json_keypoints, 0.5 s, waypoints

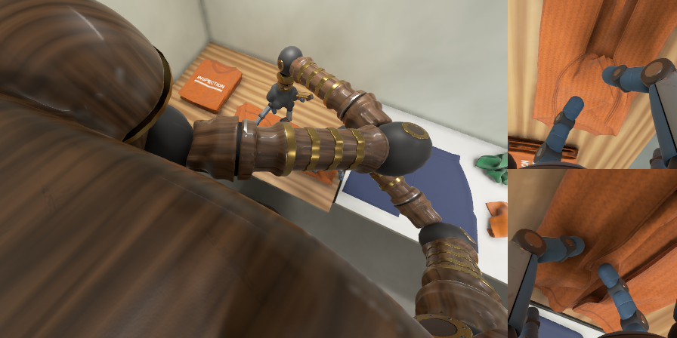R 541 -38 824, -1 0 -100, 100 1 -1, 31, tips 0 -27 179, 132 0 168, 0 24 178, -131 0 168. L 563 256 968, 0 0 -100, -34 -94 0, 39, tips 0 30 179, 146 0 158, 0 -29 179, -146 0 158. Base. Head 38 70. Camera 80 31 1657, 26 21 -94, 61 -79 0
{"right": {"points": [541.5, -38.3, 943.9, 515.1, -38.1, 824.1, 566.4, -37.6, 823.8], "thumb": [0.0, -27.1, 178.7], "index": [131.8, 0.0, 168.4], "middle": [0.2, 23.9, 178.3], "ring": [-131.3, 0.0, 168.4]}, "left": {"points": [563.9, 255.8, 1088.5, 553.3, 228.1, 968.4, 573.4, 283.9, 968.5], "thumb": [0.0, 29.5, 178.8], "index": [145.7, 0.0, 157.7], "middle": [0.2, -29.4, 178.9], "ring": [-145.7, 0.0, 157.8]}, "base": [0.0, 0.0, 0.000], "head": [0.655, 1.227]}

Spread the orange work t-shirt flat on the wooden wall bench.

{"right": {"points": [545.9, -36.5, 977.8, 480.8, -39.1, 857.9, 610.5, -34.0, 857.6], "thumb": [0.0, -64.8, 178.9], "index": [145.5, 0.0, 157.3], "middle": [0.2, 65.2, 179.0], "ring": [-145.6, 0.0, 157.7]}, "left": {"points": [563.9, 255.8, 1088.5, 553.3, 228.1, 968.4, 573.5, 284.0, 968.5], "thumb": [0.0, 29.1, 178.8], "index": [145.6, 0.0, 157.7], "middle": [0.2, -29.5, 178.9], "ring": [-145.4, 0.0, 157.6]}, "base": [0.1, 0.1, 0.000]}
